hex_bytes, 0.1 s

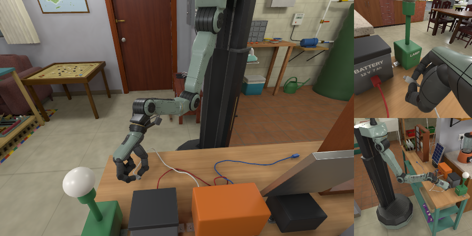R -147 493 367, 29 86 -41, -77 -4 -64, 1, tips 22 41 128, 24 69 131, 8 54 75, -13 52 67. Base. Camera 557, -1 55 84, 100 1 0

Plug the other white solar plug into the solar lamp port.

7A98D08127D48148A3FFF800800800800800800800800800800800800800800800
